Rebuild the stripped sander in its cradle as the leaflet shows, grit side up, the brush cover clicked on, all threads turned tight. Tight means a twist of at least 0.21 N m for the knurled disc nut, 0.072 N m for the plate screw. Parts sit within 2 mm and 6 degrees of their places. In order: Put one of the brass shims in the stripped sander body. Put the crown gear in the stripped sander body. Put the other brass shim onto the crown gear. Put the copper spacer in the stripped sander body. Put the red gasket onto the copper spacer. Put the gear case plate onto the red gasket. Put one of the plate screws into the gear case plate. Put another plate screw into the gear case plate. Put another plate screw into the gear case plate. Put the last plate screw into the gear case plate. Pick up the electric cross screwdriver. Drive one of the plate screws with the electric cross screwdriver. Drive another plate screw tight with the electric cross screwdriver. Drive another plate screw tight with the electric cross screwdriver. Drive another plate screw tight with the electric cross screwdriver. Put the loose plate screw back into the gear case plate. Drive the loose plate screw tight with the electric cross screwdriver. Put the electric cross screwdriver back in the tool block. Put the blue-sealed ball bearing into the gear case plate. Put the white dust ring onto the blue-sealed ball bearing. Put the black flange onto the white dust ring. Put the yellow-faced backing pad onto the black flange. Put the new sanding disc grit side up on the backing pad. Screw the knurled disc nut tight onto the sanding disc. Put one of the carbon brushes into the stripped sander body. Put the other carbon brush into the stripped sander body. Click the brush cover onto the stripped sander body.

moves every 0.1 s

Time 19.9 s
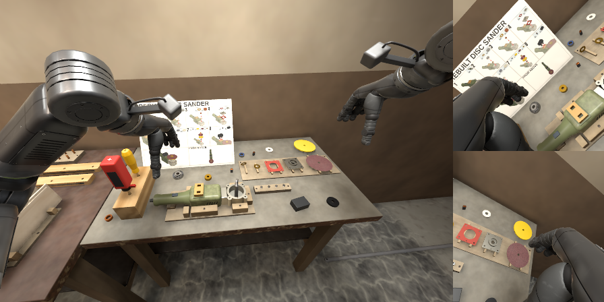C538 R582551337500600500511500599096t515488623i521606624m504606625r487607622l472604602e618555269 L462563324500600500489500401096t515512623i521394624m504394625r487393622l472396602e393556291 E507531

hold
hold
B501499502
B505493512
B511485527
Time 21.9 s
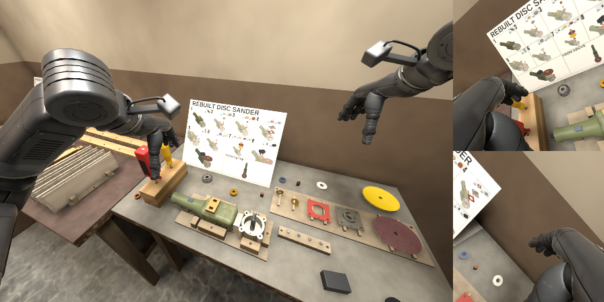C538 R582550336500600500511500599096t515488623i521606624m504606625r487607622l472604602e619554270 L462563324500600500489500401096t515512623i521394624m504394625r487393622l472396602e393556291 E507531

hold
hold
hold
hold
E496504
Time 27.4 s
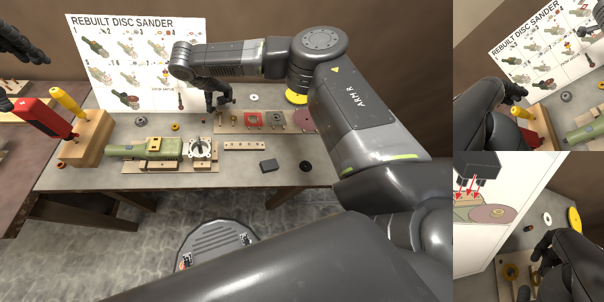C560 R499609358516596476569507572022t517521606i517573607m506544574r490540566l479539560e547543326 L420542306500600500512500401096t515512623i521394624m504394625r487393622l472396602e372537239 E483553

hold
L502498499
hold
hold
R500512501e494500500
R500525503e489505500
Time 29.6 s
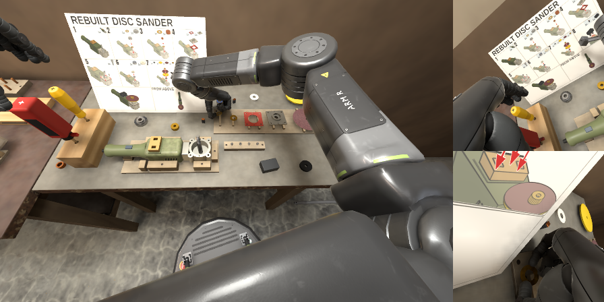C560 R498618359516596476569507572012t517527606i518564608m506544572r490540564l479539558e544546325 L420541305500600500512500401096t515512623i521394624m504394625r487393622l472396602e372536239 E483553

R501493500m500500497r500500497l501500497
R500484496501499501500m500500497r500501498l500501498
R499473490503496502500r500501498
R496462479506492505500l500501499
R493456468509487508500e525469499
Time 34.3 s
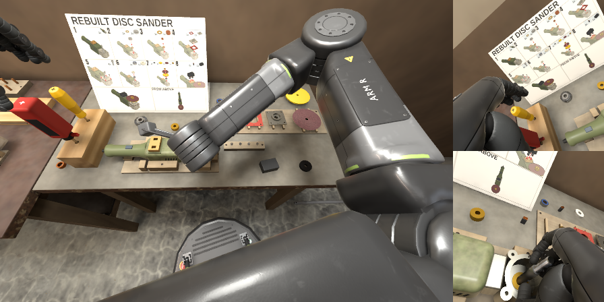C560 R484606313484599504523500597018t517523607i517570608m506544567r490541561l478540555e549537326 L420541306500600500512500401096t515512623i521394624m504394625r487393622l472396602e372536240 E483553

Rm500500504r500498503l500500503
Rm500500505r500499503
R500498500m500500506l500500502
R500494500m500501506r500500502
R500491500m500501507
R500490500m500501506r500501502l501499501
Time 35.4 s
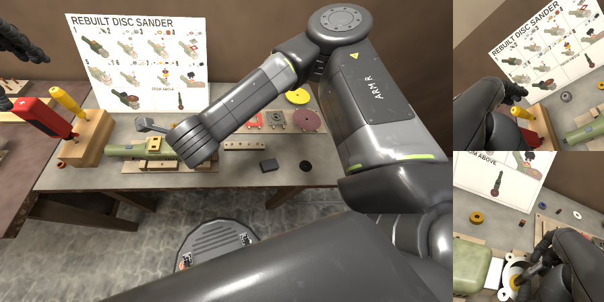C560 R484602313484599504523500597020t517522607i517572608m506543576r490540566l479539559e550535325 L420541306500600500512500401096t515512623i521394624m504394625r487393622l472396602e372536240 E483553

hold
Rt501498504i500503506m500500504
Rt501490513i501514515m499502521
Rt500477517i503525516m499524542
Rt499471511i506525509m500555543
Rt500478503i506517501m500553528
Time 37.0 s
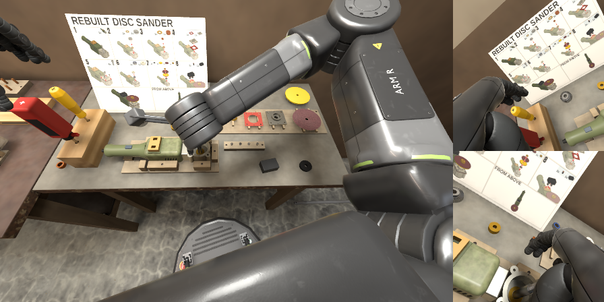C560 R478594316487599499493500600074t515501624i523587625m506593625r490540566l479539559e555530325 L420541306500600500512500401096t515512623i521394624m504394625r487393622l472396602e372536240 E483553

R472492517500465497500t500506500i500495500m500494500e511495498
R468495519501464497500t500506500m500495500e508501500
R465496520502464497500t500504500i500498500m500499500r500500499e499502500
R462499522502464497500t501513500i500495500m500494500r500500498l500500499e493504501
R458501524502464497500t500503500i500499500m500499500r500499500l500500501e484505501
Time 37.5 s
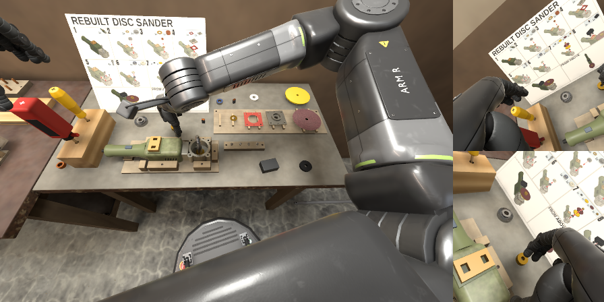C560 R462593325495600495440501580055t515513624i523582625m506584625r490540565l479539559e557529324 L420541306500600500512500401096t515512623i521394624m504394625r487393622l472396602e372536240 E483553

R453505527502465498500t500498500i500501500m500499500r500500501l500500501
R449507529503467499500t500495500r500500501
R447510530503471500500
R447511530503474500500
R447514530502477500500
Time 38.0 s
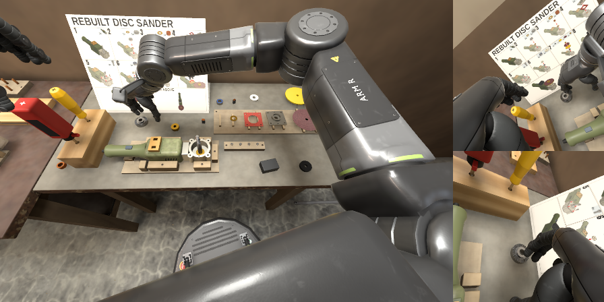C560 R438597340500600498409501541060t515509624i523584625m506585625r490540566l479539560e541537324 L420542306500600500512500401096t515512623i521394624m504394625r487393622l472396602e372536239 E483553

R449516528502480500500
R460521521502485500500
R474523513502490501500e464533487
R488517506501495501500e482524492
R497508501
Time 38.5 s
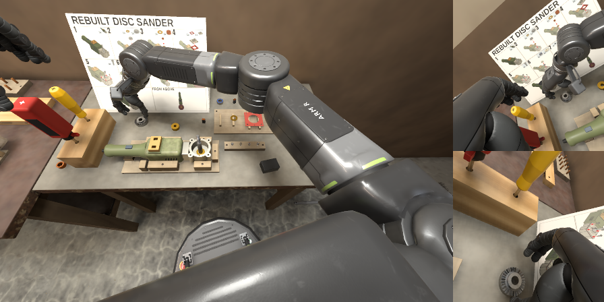C560 R424606348501600500403501523060t515509624i523585625m506585625r490540566l479539560e522551319 L420541306500600500512500401096t515512623i521394624m504394625r487393622l472396602e373536240 E483553

hold
hold
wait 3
R501499499
hold
hold
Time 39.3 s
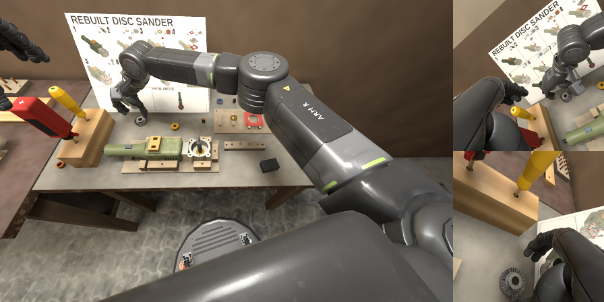C560 R424606348500600500403500523060t515509624i523585625m506585625r490540566l479539560e522551319 L420541305500600500512500401096t515512623i521394624m504394625r487393622l472396602e372536240 E483553

R501512501
R501525503
R502527502
R502518501
R502509500
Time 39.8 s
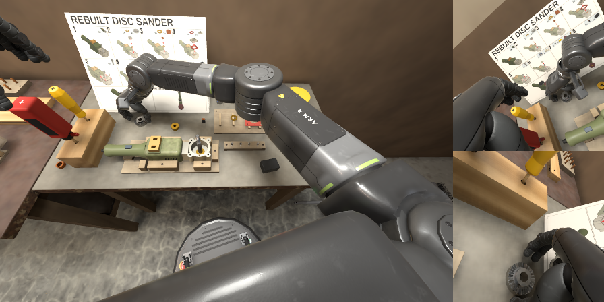C560 R424614348500600500403500523060t515509624i523585625m506585625r490540566l479539560e521557318 L420541305500600500512500401096t515512623i521394624m504394625r487393622l472396602e373536240 E483553

R501506500
hold
R501500499
hold
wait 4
Rt500506500i500495500m500495500
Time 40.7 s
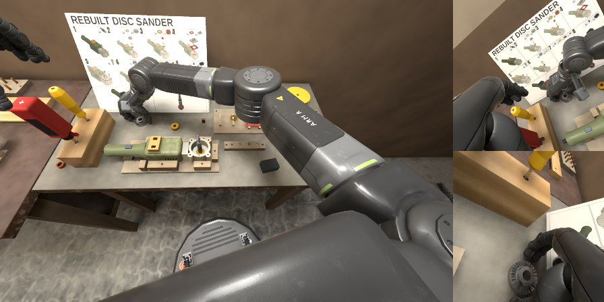C560 R424616349500600500403500523060t515509624i523585625m506584625r490540566l479539560e520558317 L420541305500600500512500401096t515512623i521394624m504394625r487393622l472396602e372536240 E483553

R501499499
Ri500495500
Rt500504500i500495500m500495500
Rt500504500i500495500m500495500
Rt500504500i500495500m500495500
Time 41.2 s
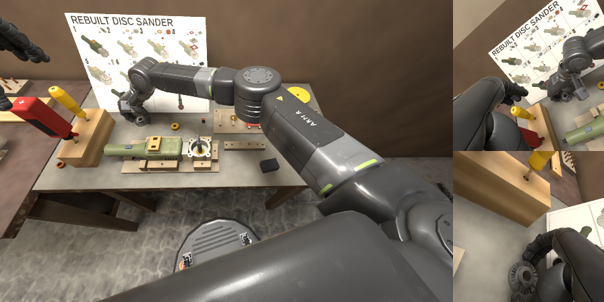C560 R424616349500600500403500523046t515516624i523578625m506577625r490540566l479539560e520558317 L420541305500600500512500401096t515512623i521394624m504394625r487393622l472396602e372536240 E483553

Rt500504500i500495500m500495500
Rt500499500i500495500m500495500
Ri500495500m500495500
Ri500494500m500501500
R502499499i500494500
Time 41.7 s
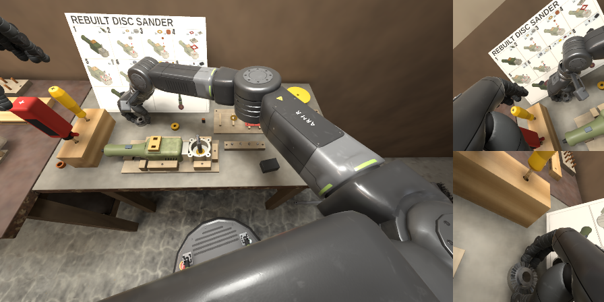C560 R424616349500600500403500523042t515515624i524572626m506572625r490540566l479539560e520558317 L420541305500600500512500401096t515512623i521394624m504394625r487393622l472396602e373536240 E483553

Ri500497500
Rt500507499i500497499m500496499r500500499l500500499
Rt501513498i499495498m500492498r500500497l500500497
Rt501516498i499493498m500491498l501500497
Rt501510499i499494499m500496499r500500497
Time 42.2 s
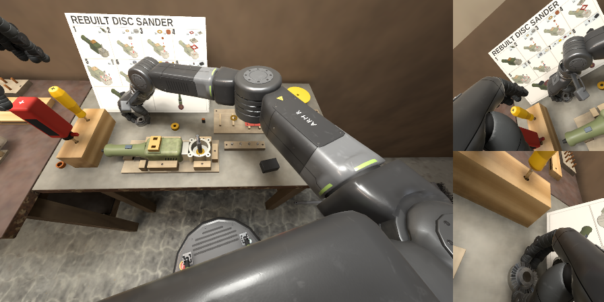C560 R424616348500600500403500523038t515518624i524571625m506571625r490540564l479539557e520558317 L420541305500600500512500401096t515512623i521394624m504394625r487393622l472396602e373536240 E483553

Rm500496499r500500497l501501497
Rr500500497
Rr500500497l500500498
Rt500510499r500500497l500500498
hold
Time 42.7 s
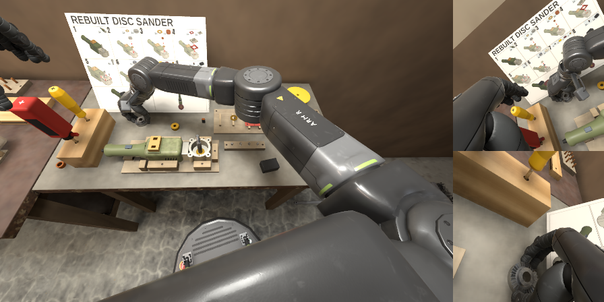C560 R424616349500600500403500523038t515517624i524571625m506571625r491540559l479540554e520558317 L420541305500600500512500401096t515512623i521394624m504394625r487393622l472396602e373536240 E483553

Rr500501498l500501498
hold
R502499500
Rr499501499l500501499
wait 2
R501495500r500501499l500500499
R502490499
R507478496
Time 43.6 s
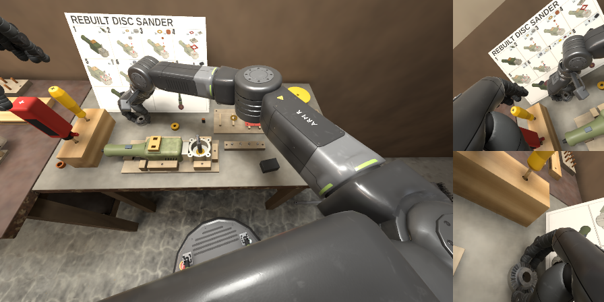C560 R424616349500600500403500523038t515517624i524571625m506571625r490542556l478542551e521557318 L420541305500600500512500401096t515512623i521394624m504394625r487393622l472396602e373536240 E483553

R514468491e519479510
R525461485e533472515
R534459478t501512498m500495499r500501499e541470515
R540461475t501514498i499493499m500494499e546472513
R542460474i499493498m500494498
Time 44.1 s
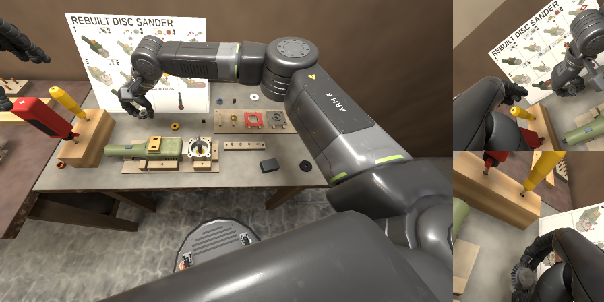C560 R435599342500600501403500523038t515518624i524571626m506571625r490543556l478542551e537545324 L420541306500600500512500401096t515512623i521394624m504394625r487393622l472396602e372536240 E483553

R543464473m500493498
R545466472
R547471471m500494498
R549475470e547483498
R550483468e547484495
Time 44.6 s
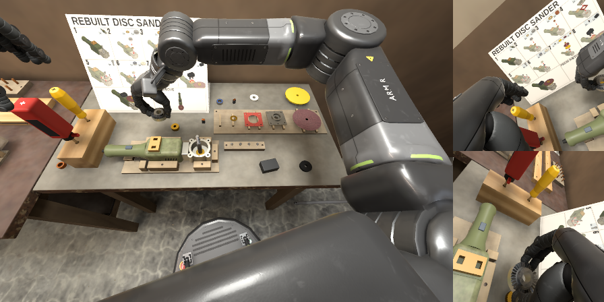C560 R456585329500600501403499523038t515517625i524570625m506571625r490543556l478542551e559536325 L420541306500600500512500401096t515512623i521394624m504394625r487393622l472396602e372536239 E483553

R552490468
R552494467
R551497468
R542501473
R532505480
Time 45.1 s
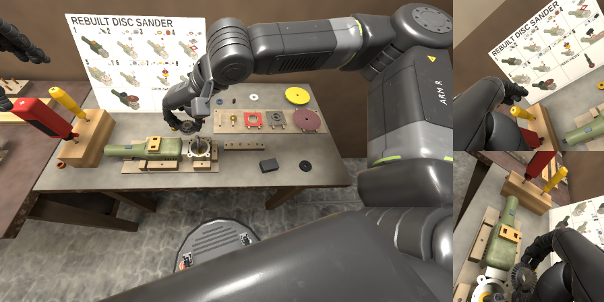C560 R479582314499600501403499523038t515517625i524570625m506570625r490543556l478542551e581533321 L420541306500600500512500401096t515512623i521394624m504394625r487393622l472396602e372536240 E483553

R517505489
hold
hold
hold
R501498499
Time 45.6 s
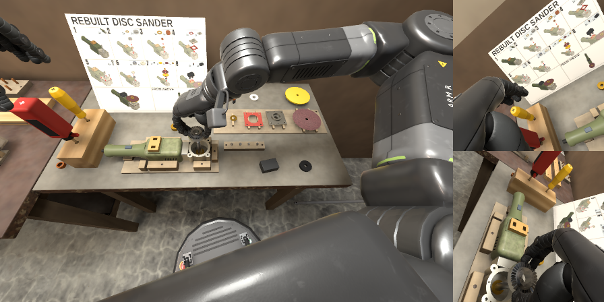C560 R483584312500600500403500523038t515517625i524570625m506570625r490543556l478542551e585534320 L420541306500600500512500401096t515512623i521394624m504394625r487393622l472396602e372536240 E483553

R501500500
R501503502
R500506503
R500508501t502515497i499494499
R501506500
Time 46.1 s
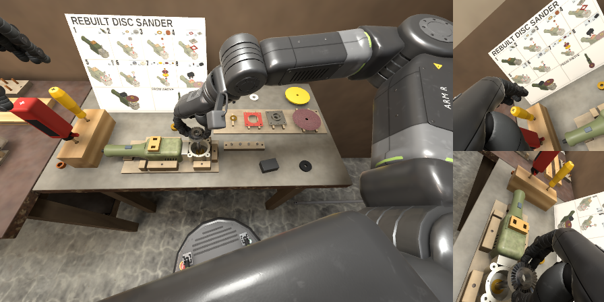C560 R483586313500600500403500523038t515517625i524570625m506571625r490543556l478542551e585536320 L420541306500600500512500401096t515512623i521394624m504394625r487393622l472396602e372536240 E483553

R501503499
R501500499
hold
hold
R501505499
R501512499t500514498i499493499m500493498
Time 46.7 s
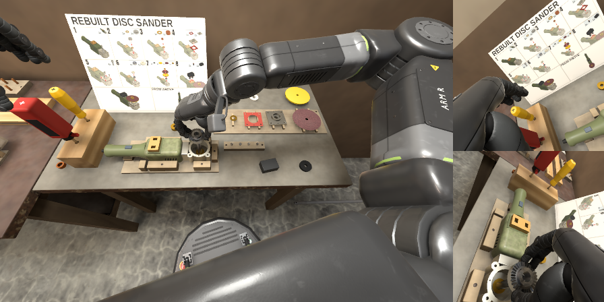C560 R483589313500600500403500523038t516518624i524571625m506571625r490543556l478542551e585537320 L420541306500600500512500401096t515512623i521394624m504394625r487393622l472396602e372536240 E483553

R501517499e499506501
R501516500
R501516500
R501517499
R501517499
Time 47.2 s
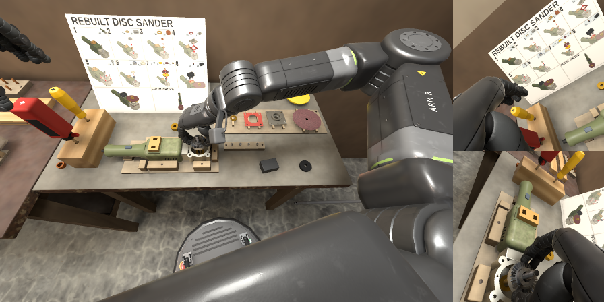C560 R483597313500600500403500523038t516518625i524571626m506571625r490543556l478542551e584541320 L420541306500600500512500401096t515512623i521394624m504394625r487393622l472396602e372536240 E483553

R501516499
R501509499
R501504499
hold
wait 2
Rt500507499i500496499m500496499
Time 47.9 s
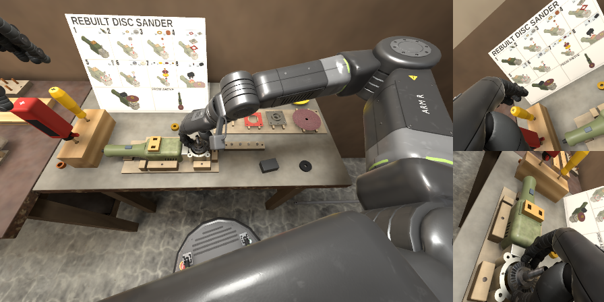C560 R483601313500600500403500523038t515518625i524571626m506571625r490543556l478542551e584544321 L420541306500600500512500401096t515512623i521394624m504394625r487393622l472396602e372536240 E483553

Rt501500500i500499500m500499500
Rt500499500i500501500m500501500
Rt500499500i500502500m500502500
Rt500498500i500502500m500502500
Rt500495500i500507500m500506500r500499502l500499501
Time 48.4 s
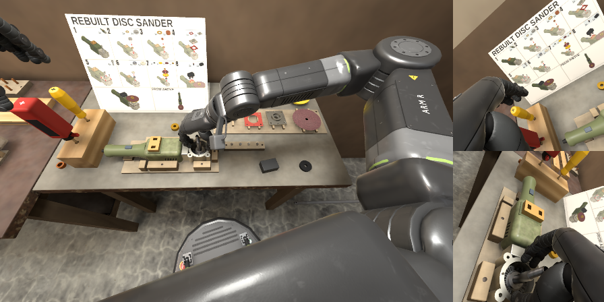C560 R483601313500600500403500523042t516516625i524573626m506573625r490543556l478542551e584543321 L420541306500600500512500401096t515512623i521394624m504394625r487393622l472396602e372536240 E483553

Rt500493500i500510500m500509500r500498506l501498505
Rt499496500r500499504l500499504
Ri500504500r500497504l501498504
Rr500498504l501499504
R501497500t500501500l501500504
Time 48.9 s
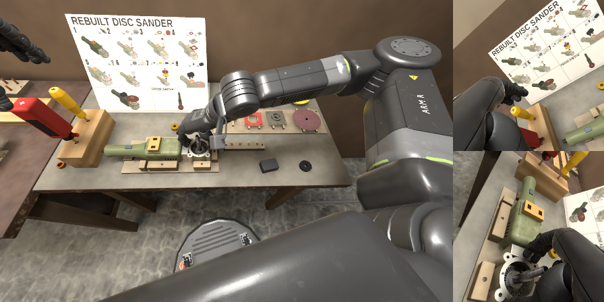C560 R483601313500600500403500523056t515511625i524583626m506582625r490540561l479539556e584543321 L420541306500600500512500401096t515512623i521394624m504394625r487393622l472396602e372536240 E483553

R501493500
R501490500r500500502
R500490499r500501501l500500501
R501493499r500501501
R501496499r500501501
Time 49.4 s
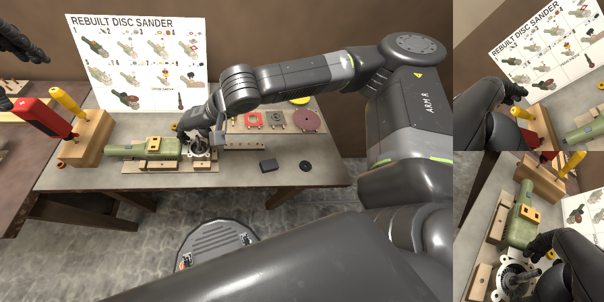C560 R483598313500600500403500523056t515511625i524583626m506582625r490540565l479539559e584542321 L420541306500600500512500401096t515512623i521394624m504394625r487393622l472396602e372536240 E483553

R501498499
hold
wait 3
Li499500500m500507500r500502500
Li497500500m500533494r500520501l501508504
Li495500500m501555473r501551487l503537506
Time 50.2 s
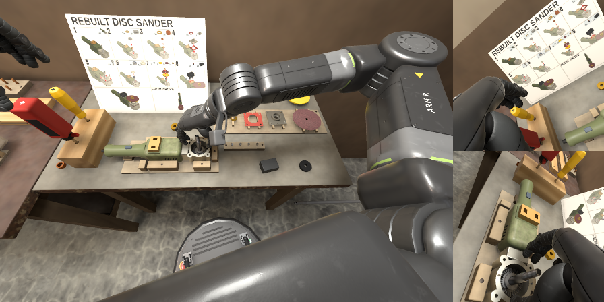C560 R483597313500600500403500523056t515511625i524583626m506582625r490540566l479539560e584542321 L420541306500600500512500401091t515512623i519394624m504418622r488407623l473402605e372536240 E483553

Lm502550457r502561457l507561486
Li497500500m502526462r502540448l506552460
Lm501507479r502514464l504525456
Lm500502493l500503475
Lm500500495r500500498l500500492
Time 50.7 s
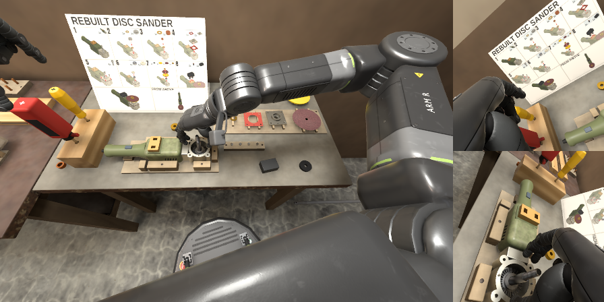C560 R483597313500600500403500523056t515511625i524583626m506582625r490540566l479539560e584542321 L420541306500600500512500401072t515512623i515395624m506456578r490461570l479462565e372536240 E483553

R501497500 L502499500500501500500t500498501i500507502m500500496r500499496l500499495
R505486505500503500500 L509497503500504500500t500492501i500512501
R510474512500506500500 L519497508500508499500t500488501i500515498
R518466522500510500500 L532506514500513498500t500487501i500511494
R525464528500514500500e523482487 L541520519500517498500i500511487
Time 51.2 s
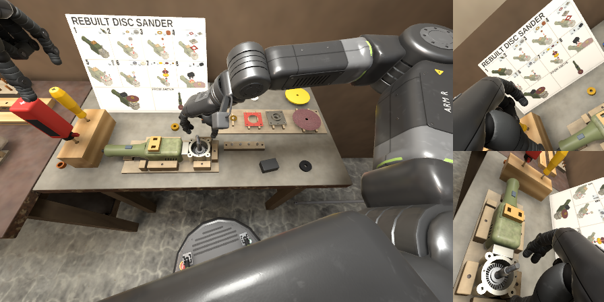C560 R486590317500600500404500529056t515511625i524583626m506582625r490540566l479539560e588538319 L426542309501600500503500400052t515501626i515412622m506456574r490460566l478461560e374537244 E483553

R531461529500517500500e528480483 L545530522500519498500i501511485
R535459524500519500500 L546532523500520498500t500499497i501510489
R537458517500520500500 L545531522500520497500t500495493i500503495
R538458511500521500500 L546533521500520497500t500489485i500503499
R539457506500520499500 L545532522500519497500t500489484
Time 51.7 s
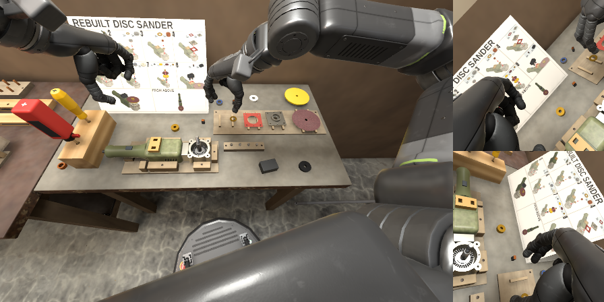C560 R504570328499600500420500560056t515511625i524583626m506582625r490540566l479539560e601531310 L449559321505600498468500405031t516487614i516425607m506456574r490460566l478461560e380545257 E483553

R539455502500520499500 L545532522500519498500t500490488
R540456497500520499500 L545532523499520498500t499501502i500503500
R540457492500520500500 L545532522499520498500t500494500i501509497m500500498r500500498l501500498
R538459485500519499500 L545531522499520497500t501497498i500501500m501500500r499500500l501500500
R536462479500517499500e516488478 L545531522499519497500t501491494i500504498m500500499r500500499l500500499
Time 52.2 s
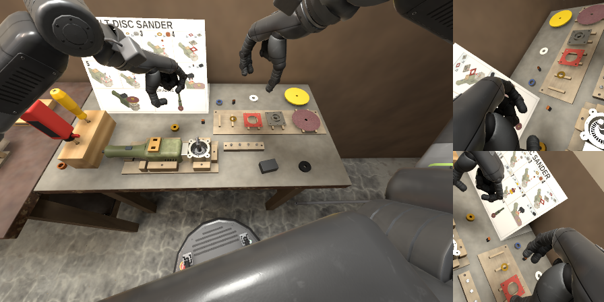C560 R522550325500600500443500582056t515511625i524583626m506582625r490540566l479539560e611526300 L470574332507600494440499420020t516479607i517431607m506456573r490460565l479461559e392555271 E483553

R531467477500515499500 L545532522499520497500t501488494i501508497m500500497r500500497l500500497e534516527
R524475480500512499500 L544532522499519498500t500501500i499496501m500500501r500500501l500500501
R514484487 L545531523499520498500m500500502
L545531523499520498500r500500502l500500502
L545531523499520498500r500500501
